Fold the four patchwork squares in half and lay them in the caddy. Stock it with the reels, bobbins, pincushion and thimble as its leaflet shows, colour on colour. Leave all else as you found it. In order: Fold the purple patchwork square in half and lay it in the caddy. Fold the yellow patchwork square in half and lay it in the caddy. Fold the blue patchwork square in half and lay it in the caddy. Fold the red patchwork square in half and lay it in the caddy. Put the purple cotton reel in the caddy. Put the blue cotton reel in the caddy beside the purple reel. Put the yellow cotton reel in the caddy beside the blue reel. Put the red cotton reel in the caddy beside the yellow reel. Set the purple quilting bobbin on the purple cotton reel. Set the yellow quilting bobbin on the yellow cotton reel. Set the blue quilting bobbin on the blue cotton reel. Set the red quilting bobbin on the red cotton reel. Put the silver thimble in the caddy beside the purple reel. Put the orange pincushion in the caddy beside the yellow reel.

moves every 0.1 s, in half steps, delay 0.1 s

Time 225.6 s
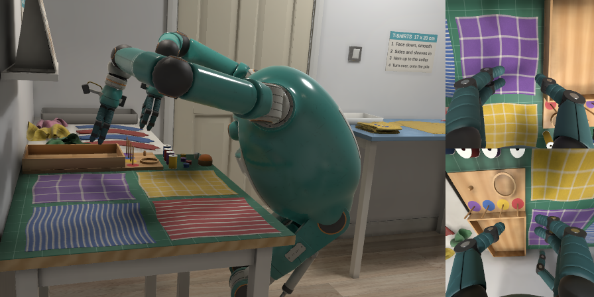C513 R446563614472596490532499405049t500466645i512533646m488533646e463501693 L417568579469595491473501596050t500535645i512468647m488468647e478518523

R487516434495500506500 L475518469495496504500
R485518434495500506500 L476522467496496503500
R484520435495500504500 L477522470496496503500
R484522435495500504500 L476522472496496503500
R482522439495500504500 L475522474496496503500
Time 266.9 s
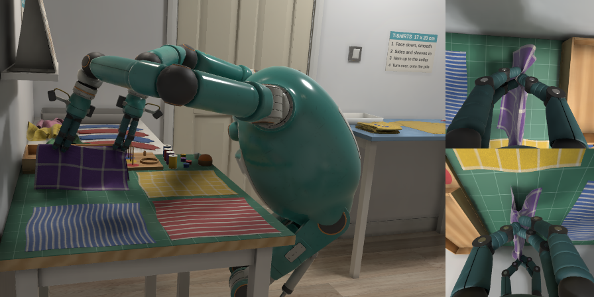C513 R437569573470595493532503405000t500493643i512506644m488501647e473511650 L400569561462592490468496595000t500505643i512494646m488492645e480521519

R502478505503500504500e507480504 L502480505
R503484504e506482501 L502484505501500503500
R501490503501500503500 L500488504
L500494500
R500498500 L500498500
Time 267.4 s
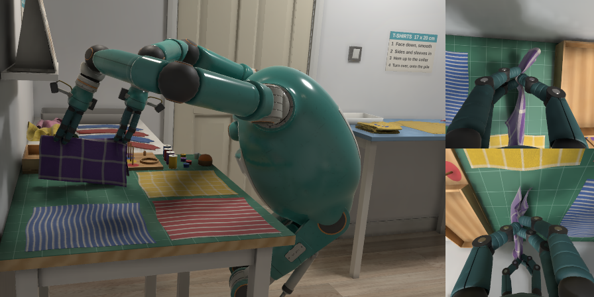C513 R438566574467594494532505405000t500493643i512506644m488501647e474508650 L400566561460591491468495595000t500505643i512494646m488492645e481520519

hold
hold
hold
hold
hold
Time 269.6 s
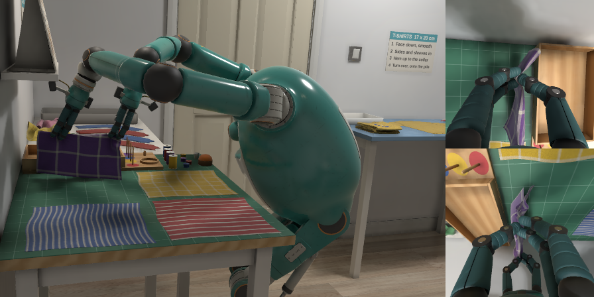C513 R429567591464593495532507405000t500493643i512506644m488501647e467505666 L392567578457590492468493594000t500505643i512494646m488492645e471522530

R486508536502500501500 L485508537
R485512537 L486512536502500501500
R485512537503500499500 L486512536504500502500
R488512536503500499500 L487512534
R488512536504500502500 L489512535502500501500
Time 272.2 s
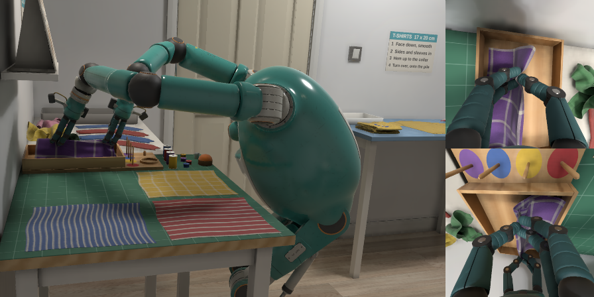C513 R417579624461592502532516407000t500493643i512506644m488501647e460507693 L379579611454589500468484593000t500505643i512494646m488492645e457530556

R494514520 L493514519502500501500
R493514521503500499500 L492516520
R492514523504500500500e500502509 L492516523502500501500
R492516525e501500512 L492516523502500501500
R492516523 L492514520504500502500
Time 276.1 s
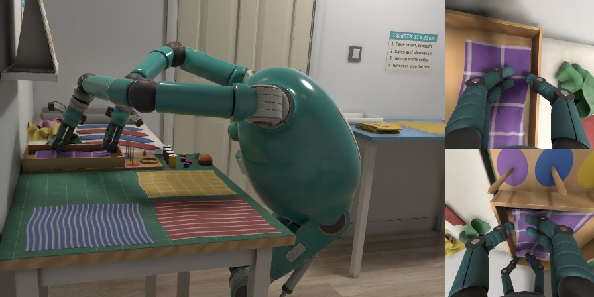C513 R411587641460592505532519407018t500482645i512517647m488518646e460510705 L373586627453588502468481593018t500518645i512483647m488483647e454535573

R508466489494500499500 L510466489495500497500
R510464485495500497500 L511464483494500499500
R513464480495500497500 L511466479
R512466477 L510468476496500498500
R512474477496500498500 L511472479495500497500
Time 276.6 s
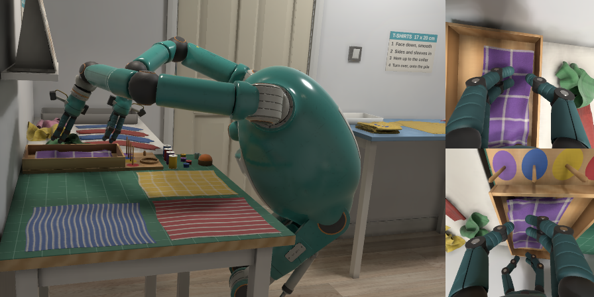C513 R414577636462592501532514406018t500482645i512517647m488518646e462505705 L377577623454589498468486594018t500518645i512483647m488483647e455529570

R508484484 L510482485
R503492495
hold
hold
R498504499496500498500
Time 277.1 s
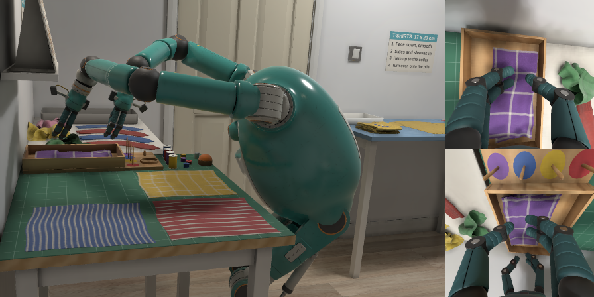C513 R415575634462593499532513406018t500482645i512517647m488518646e462504704 L378574621455589496468488594018t500518645i512483647m488483647e455527568

R497508496496502495500
R496514495496502491500
R494518495494500490500
R492524494492500489500 L498500499
R492526494493500487500
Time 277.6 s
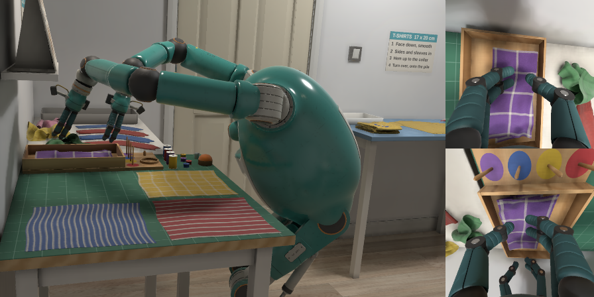C513 R414578633469595495532506405018t500482645i512517647m488518646e461507704 L378574621455589496468488594018t500518645i512483647m488483647e455527568

R494526495493500487500
R495526497494500490500e496516500
R496528500496500491500
R496526498495500493500
R496524498497500494500 L500498500
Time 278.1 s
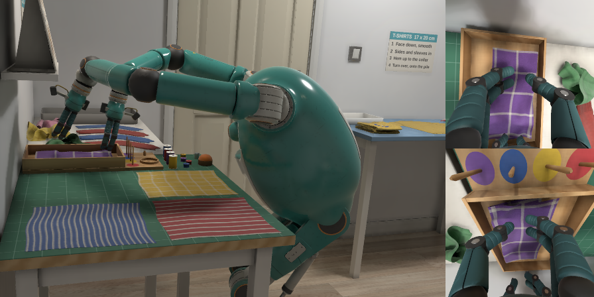C513 R413585632479597490532498405018t500482645i512517647m488518646e459513703 L378574621455589496468488594018t500518645i512483647m488483647e455528568

R497522501498500495500
R498516499
R500512500498500499500
R500510500
R500510500
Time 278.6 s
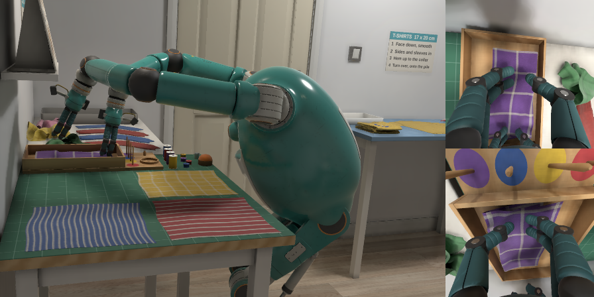C513 R412591632482598488532495405018t500482645i512517647m488518646e458518703 L378574621455589496468488594018t500518645i512483647m488483647e455527568

R500508500
hold
R500502500
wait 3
R500502500
hold
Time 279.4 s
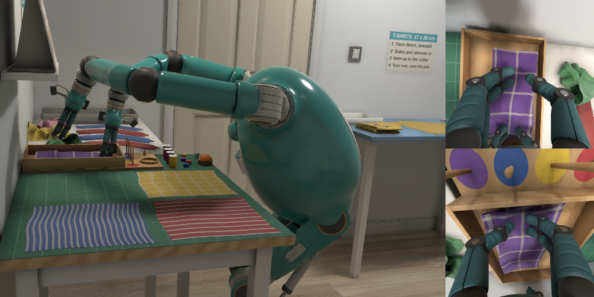C513 R412592632482598488532495405018t500482645i512517647m488518646e458519703 L378574621455589496468488594018t500518645i512483647m488483647e455527568

R501502503
R501502503
R498502504
R497502505
R498502508
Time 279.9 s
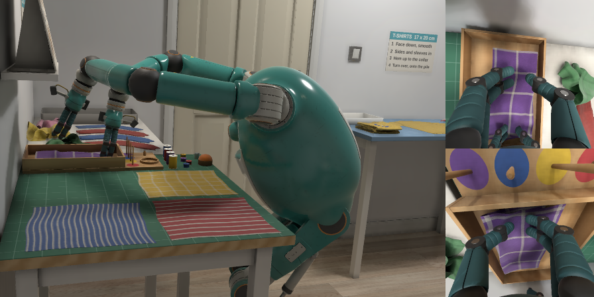C513 R412592632482598488532495405019t500482645i512518647m488518646e458519704 L378574621455589496468488594018t500518645i512483647m488483647e455527568

R498502508
R498502508
R496502507
R496502507
R497502505i500498499
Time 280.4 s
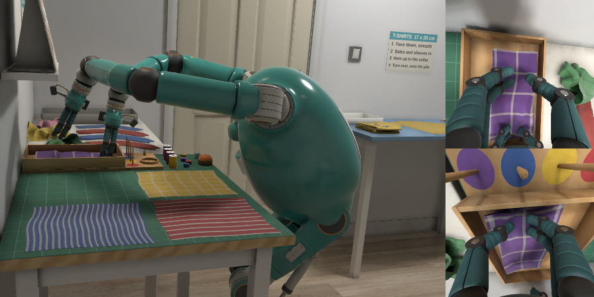C513 R412592634482598488532494405019t500482645i512518647m488518646e458519705 L378574621455589496468488594018t500518645i512483647m488483647e455527568

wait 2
Ri500498500
hold
R499500502
R498500504
R499500506
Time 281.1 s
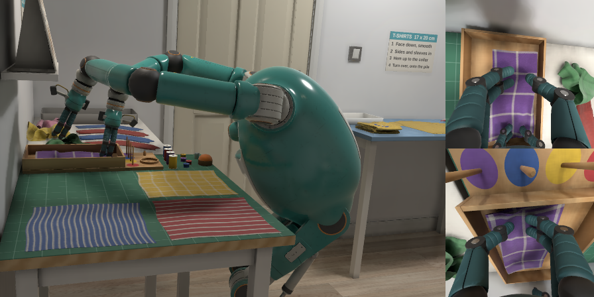C513 R411592635482598488532495405018t500482645i512516646m488518646e458519706 L378574621455589496468488594018t500518645i512483647m488483647e455527568

R499502506
R497502505
R497500505i500500501
R497500505
R498500504
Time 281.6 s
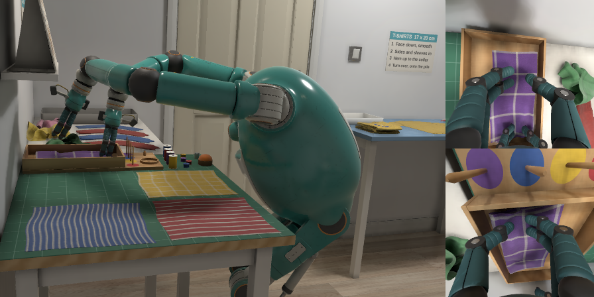C513 R411592636482598488532495405018t500482645i512517647m488518646e458519707 L378574621455589496468488594018t500518645i512483647m488483647e455527568

R499498502
R499490502
R500482500i500499499
R502472496i500500499e504482497
R501464494e505474494
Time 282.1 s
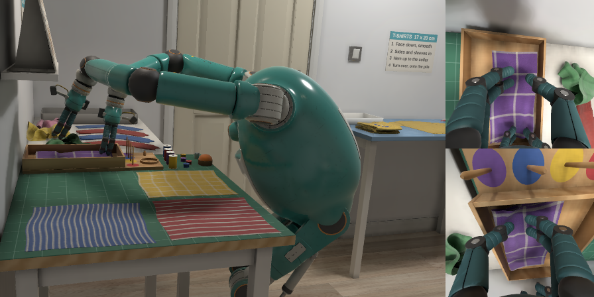C513 R411588637482598488532495405018t500482645i512516647m488518646e458517707 L378574621455589496468488594018t500518645i512483647m488483647e455527568

R502456492i500501500
R504456488
R502472492
hold
R502500501
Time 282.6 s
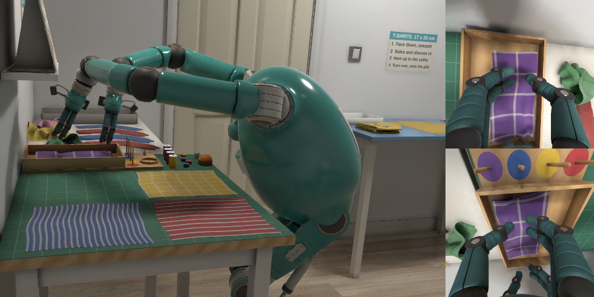C513 R411580635482598488532495405018t500482645i512517646m488518646e459512706 L378574621455589496468488594018t500518645i512483647m488483647e455527568

hold
R500498500t500495500i500505500m500504500 L501500498t500505501i500495500m500495500
R505494496t500491500i500509500m500508500 L506498492t500509501i500491500m500491500
R509490491502500501500m500508500 L515496483499500497500t500508500
R515484485 L525494474497500496500
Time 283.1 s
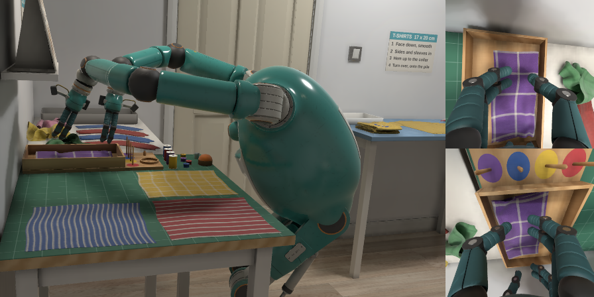C513 R413579634482598489532495405032t500475645i512524646m488524646e460512705 L379574619456589496468488594032t500525646i512476647m488476647e455527566

R519478481502500501500 L532492465498500495500
R528472476504500500500 L540490458498502495500
R534472475504500500500 L545490453497502494500
R535474471504500502500 L545492453497500492500
R534476473 L545494458499500493500e518484448
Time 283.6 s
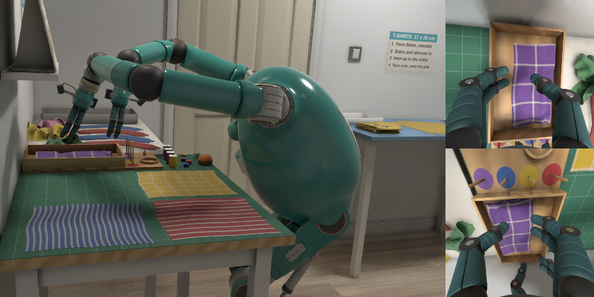C513 R420572628481598492532498405036t500473645i512526647m488526646e461506701 L390571608460592495468492594035t500527645i512474647m488474647e459524552

R537480472502500501500e508476480 L546496459499500493500
R539486473 L545496461497500492500
R540490471 L545496465497500492500
R540496471501500498500 L544498467499500493500
R543500470 L544500467499500493500
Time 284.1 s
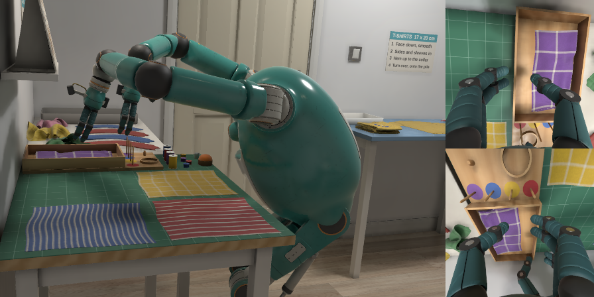C513 R431568620480598493532500405036t500473645i512526647m488526646e463502696 L403570597466594494468495595035t500527645i512474647m488474647e465522539

R548502469 L546502468500500491500
R551504468501500498500e506486471 L547504470500500491500
R552506466 L547506470499500493500
R552508466502500496500 L549506471499500493500
R554508465 L549508471501500494500
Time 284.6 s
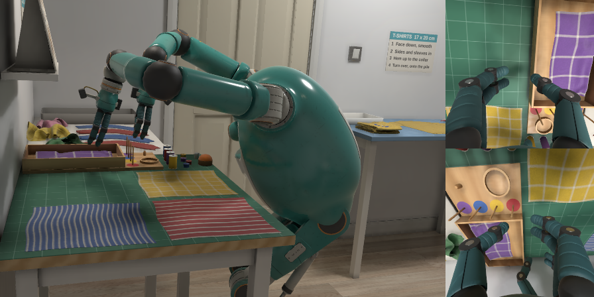C513 R445569611482598494532500405036t500473645i512526647m488526646e464499688 L417572589472596494468497595035t500527645i512474647m488474647e472521529

R557508464500500496500 L548508473501500494500
R559510465501500494500 L549508476500500491500
R560512468503500495500e509494462 L548510478500500491500
R559512470502500496500e510492463 L550512478501500494500
R560514471501500494500e509498466 L550510481501500494500
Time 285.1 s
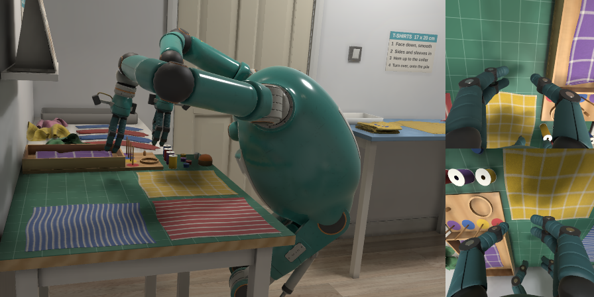C513 R462572602486599496532501405036t500473645i512526647m488526646e466498678 L431574583478597494468498595035t500527645i512474647m488474647e480521520

R560514472501500494500e509502462 L549510485500500491500
R556514475501500494500e509502466 L547512488500500491500
R557514478501498494500 L546514490500500491500
R558516480 L546514495500500491500
R556516484502500496500 L547514497503500490500
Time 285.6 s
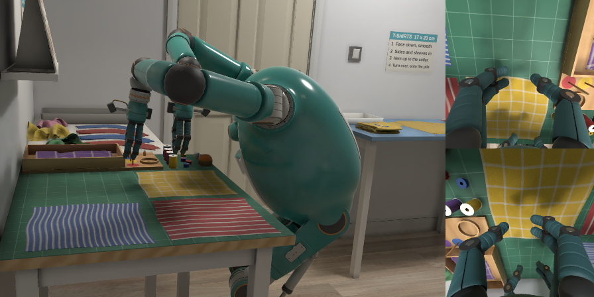C513 R478576596491600497533500405036t500473645i512526647m488526646e468499668 L444578580486599495467500595035t500527645i512474647m488474647e485521515

R555520486501500494500 L546518499503500490500
R556524488499500493500e507506474 L547522500501500489500
R557528491499500493500e508504475 L548524503501500489500
R553528494501500494500 L547526504501500489500
R549528496501500494500 L543526504501500489500
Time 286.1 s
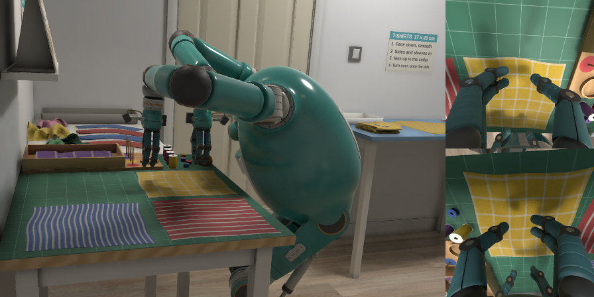C513 R494583593496600498532499405036t500473645i512526646m488526646e471501661 L458584580495600497468501595035t500527645i512474647m488474647e488522513

R544524498499500493500 L536522505502500492500
R532520499 L529516506501500494500
R522514500500500496500 L521512504501500494500e501498498
R512506499
L502502501
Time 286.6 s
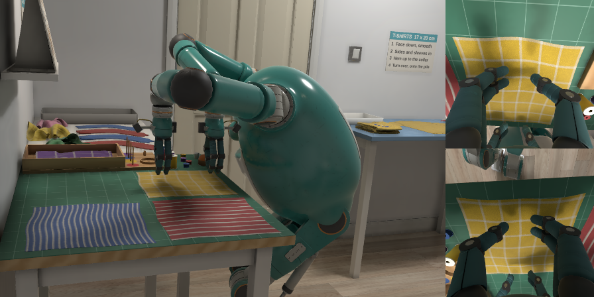C513 R502588593501600498532498405036t500473645i512526647m488526646e471503657 L465588582501600498468502595035t500527645i512474647m488474647e489523512

hold
hold
R501506498 L500504500
R501512498 L500512500
R501518498 L500520500
R499522497 L499522502
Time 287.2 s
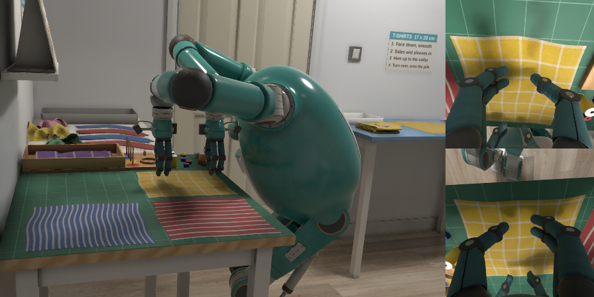C513 R502590592501600498532498405036t500473645i512526647m488526646e471505657 L465590582501600498468502595035t500527645i512474647m488474647e488524512

R500522496 L499520502
R502520496 L500518500
R501516498 L500516500
R500512500 L500512500
R500510500 L500510500
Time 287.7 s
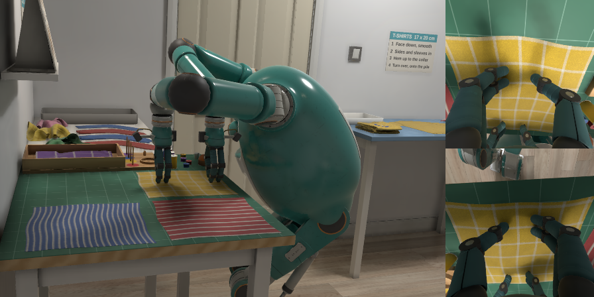C513 R502595592501600498532498405036t500473645i512526647m488526646e471507655 L465594582501600498468502595035t500527645i512474647m488474647e488526513

R500508500 L500508500
hold
R500506500 L500504500
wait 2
Rt500504500i500495500m500495500 Lt500496501i500505500m500505500
L500506500
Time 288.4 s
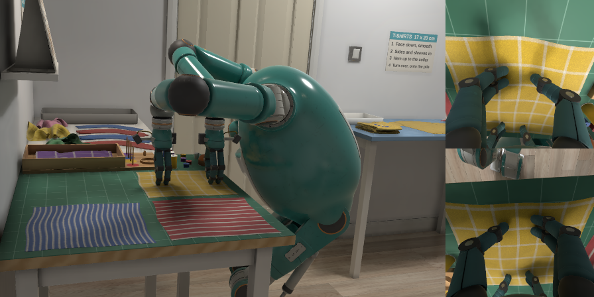C513 R502596592501600498532498405036t500473645i512526646m488526646e471508654 L465596582501600498468502595035t500527645i512474647m488474647e487527513

R500506500 Lt500496500i500505500
Rt500499500i500495500m500495500 Lt500494500i500505500m500506500
Ri500495500m500495500 Li500505500m500506500
R500508500i500495500m500495500 Lt500499500i500505500m500503500
Ri500494500m500495500 Lt500499499i500505500m500501499
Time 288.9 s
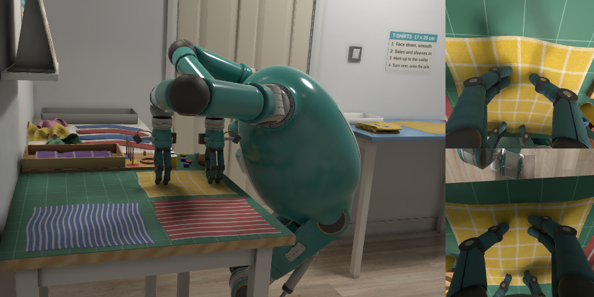C513 R502596591501600498532498405030t500472645i512521647m488519647e471508654 L464596582500600498468502595028t500524646i512482647m488476648e487527513

Rt500499501m500495500 Li500505500m500501499
Ri500499500m500494500 L501510498i500505500
Rm500494500 Lt500499500i500505500
Ri500499499m500494500 Li500506500
R499510502t500499500m500494500 Lt500494498i500504498m500504499
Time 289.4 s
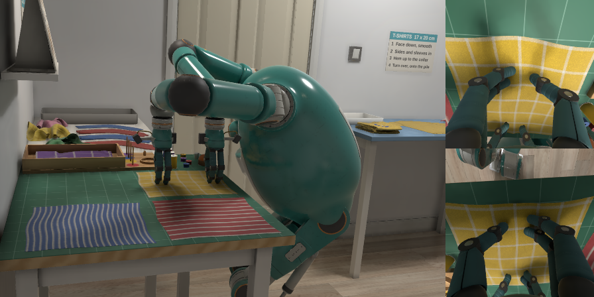C513 R502596591501600498532497405027t500472645i512520647m488513647e471508655 L464596582500600498468502595027t500525646i512486647m488477647e487527513

Rm500494499 Lt500484495i500512495m500512497
Rt500505499i500496499m500495498 Lt500475490i500518492m500518494
Rt500516496i500489497m500489495 Lt500476490i500517493m500517494
Rt500525491i500482493m500482491 Lt500484493i500512495m500515495
Rt500526490i500483493m500483491 Li500512495m500509497
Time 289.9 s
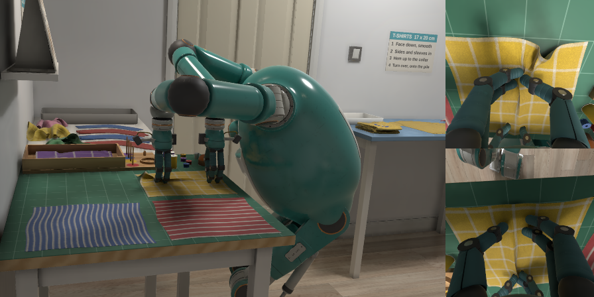C513 R502596592500600498532498405021t500473645i512515646m488508646e471508655 L465597582501600498468502595000t500507639i512498642m488492642e487527513

R501506498t500518493i500487495m500487495 Lt500489496i500513495m500507498
Ri500490497m500491497 Lm500507498
L498502499t500488494i500514494m500508497
Rt500509497i500489496m500490496 Lt500487494m500509497
Li500515493
Rt500510496i500489495m500490495 Lt500486493i500515493m500509496
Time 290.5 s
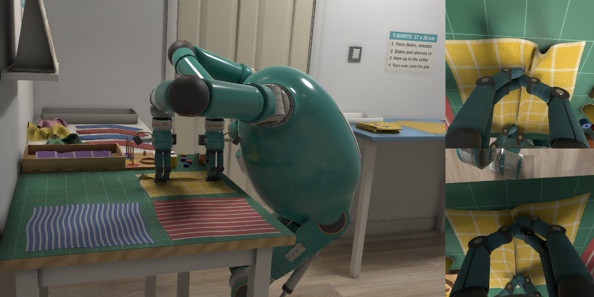C513 R502596591501600497532497405000t500493640i512503643m488495642e471509654 L465596582501600498468502595000t500506641i512498644m488495643e487527513

Rt500511495i500488495m500489495 L498502499i500516493m500510496
R499502502 L498500499t500485492i500516492
R499500502t500512494m500488494 L498500499i500516492
R501498503i500487494 L500498500i500516492m500510495
R501496503t500513494m500488493 L500496500t500484492
R499494502 L500494500
R499494502 L498492499i500517491m500511495
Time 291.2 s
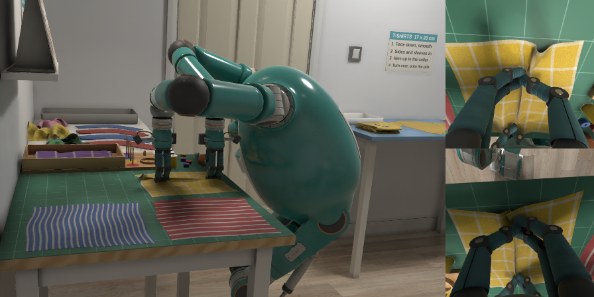C513 R502596592501600498532498405000t500494641i512497642m488494643e471508655 L465596582501600498468502595000t500506642i512499645m488496643e487526513

R500492500t500514493i500492496 L498490499t500484491
R500488500 L500490500t500483491
R500486500m500487493e506486501 L500488500
R500486500i500492496 L500486500m500512494
R500486500 L500484500i500518490e504484502
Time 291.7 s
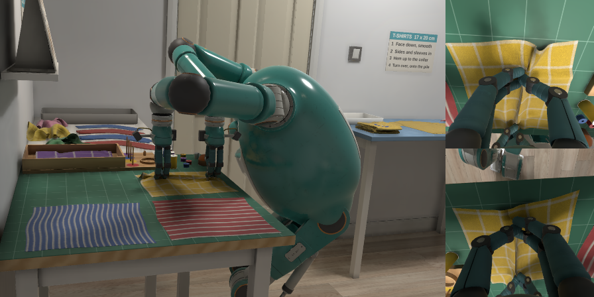C513 R502593592501600498532498405000t500495641i512497642m488495644e471506656 L464593582501600498468502595000t500506642i512499645m488496644e488525512

R500484500i500491495 L500484500t500483490e503488499
R500484500t500514492 L500484500e502492501
L500492500e502492501
R500500500t500512494i500493496m500492494 Le499502502
Rt500506497i500498499m500497497
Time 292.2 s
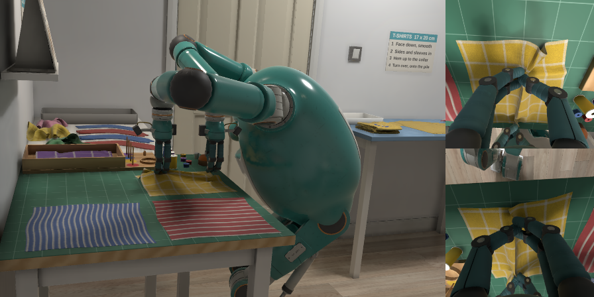C513 R502590592501600498532498405000t500495641i512496642m488494644e471504656 L465589582501600498468502595000t500506642i512500645m488496644e488523513

Rt500499500i500502501m500502499
Rt500493502i500507503m500506502
Rt500492502i500507503m500507502 L500500500
Rt500492503i500508503m500507503
R501500503t500489503i500513503m500514503
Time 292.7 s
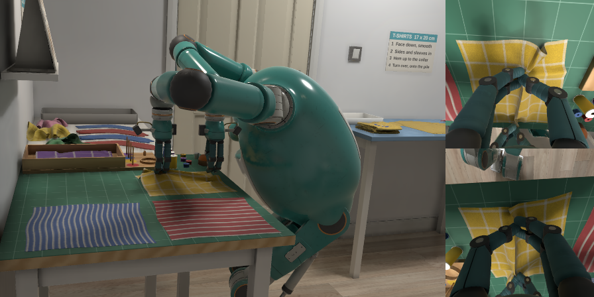C513 R502589592501600498532498405000t500490642i512502645m488501645e472504656 L464589582501600498468502595000t500506642i512500645m488496644e488523513

R499498502t500488502i500518502m500519502
R497498501t500489501i500518501m500519501
R498498504
R498498504
R496500503i500502500
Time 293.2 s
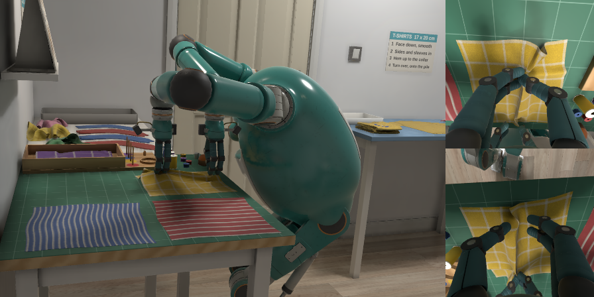C513 R502589592501600498532498405030t500475645i512523647m488522647e471504657 L464589582501600498468502595000t500506642i512500645m488496644e488523513

Rm500501499
R496504503t500501500m500500499
R496506503
R499508502
R500510500
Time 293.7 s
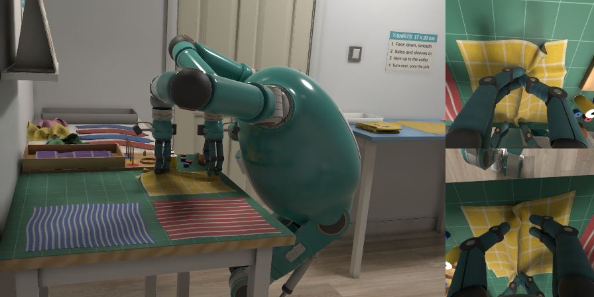C513 R501590593501600498532498405031t500475645i512524647m488524647e471505658 L464589582501600498468502595000t500506642i512500645m488496644e488523513

R500514500
R500514500
R500514500
R500516500
R500516500
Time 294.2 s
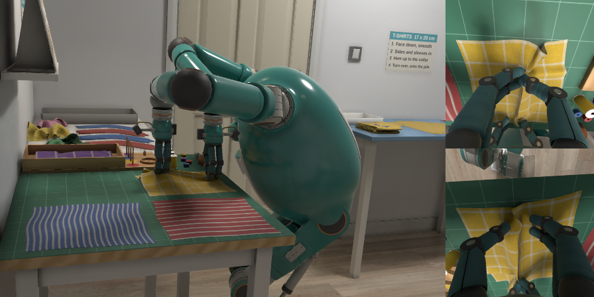C513 R501593593501600498532498405031t500476645i512524647m488524646e470507657 L464589582501600498468502595000t500506642i512500645m488496644e488523513

R500512500
R500508500
R500506500
Rt500500501i500499500
hold
hold
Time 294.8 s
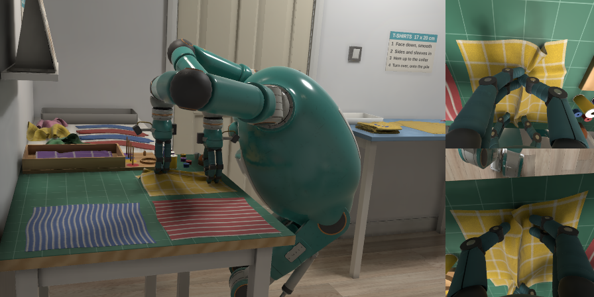C513 R501596593501600498532498405030t500476645i512523647m488524646e470508656 L465589582501600498468502595000t500506642i512500645m488496644e488523513

Ri500499499
hold
Rt500505500i500494500m500495500
Ri500496500
Ri500496500m500495500
Rt500499500i500495500m500495500
Rt500499500m500495500
Ri500495500m500495500
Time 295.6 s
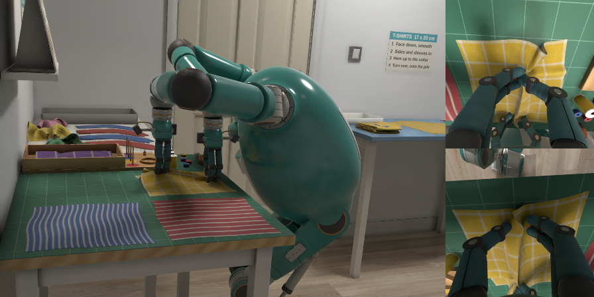C513 R501595593501600498532498405023t500477646i512518646m488518647e470508656 L465589582501600498468502595000t500506642i512500645m488496644e488523513

Ri500495500m500495500
Ri500495500m500495500
Ri500495500m500495500
Ri500495500m500495500
Ri500495500m500495500
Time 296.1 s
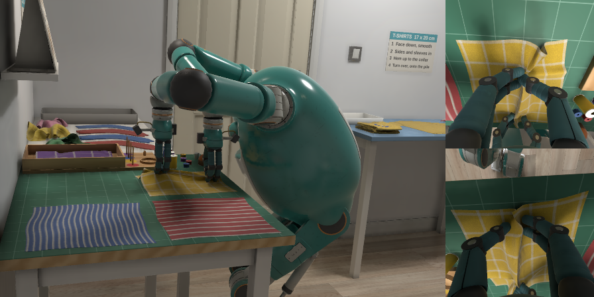C513 R501596593501600498532498405017t500476645i512510647m488510647e470508656 L465589582501600498468502595000t500506642i512500645m488496644e488523513

Ri500495500m500495500
Ri500495500m500494500
Ri500494500m500493500
Ri500499500m500497499
Rt500511497i500493497m500491496
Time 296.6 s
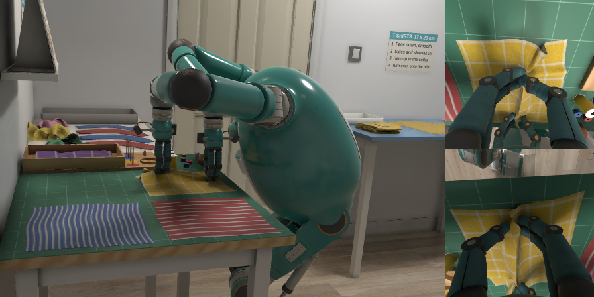C513 R501595593501600497532497405012t500476646i512503647m488506648e470508656 L465589582501600498468502595000t500506642i512500645m488496644e488523513

Rt500521493i500487493m500484492
Rt500527488i500482489m500480489
Rt500521490i500485491
Ri500485492m500485492
hold
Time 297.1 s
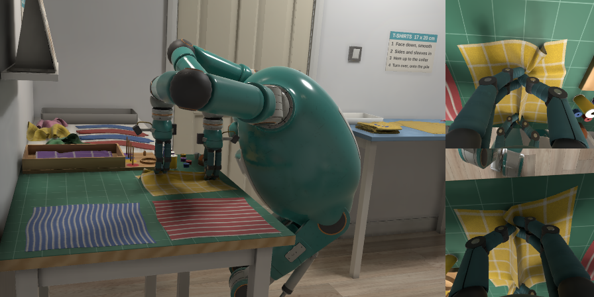C513 R501596593501600498532498405000t500486643i512497644m488499644e470508656 L465589582501600498468502595000t500506642i512499646m488496644e488523513

hold
hold
hold
R500502500
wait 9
R500500500
R500496500
R500492500
R502490501
R502488501
R502484501 L500498500
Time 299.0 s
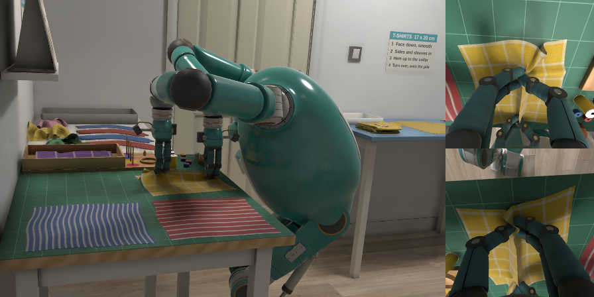C513 R501594593501600498532498405000t500486643i512497644m488498644e470507657 L465589582501600498468502595000t500506642i512499646m488496644e488523513

R502482501 L500496500
R502482501e506484501 L500494500
R502482501 L500494500
R502482501 L500494500
R502484501 L498494499
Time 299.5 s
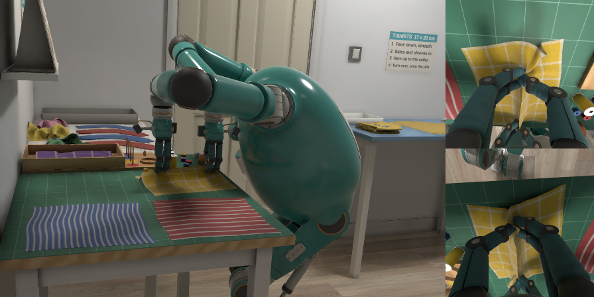C513 R502589593501600498532498405000t500486643i512497644m488498644e471504658 L465588582501600498468502595000t500506642i512499646m488496644e489523513

R502486501 L498492499
L500494500
R501496498
hold
hold
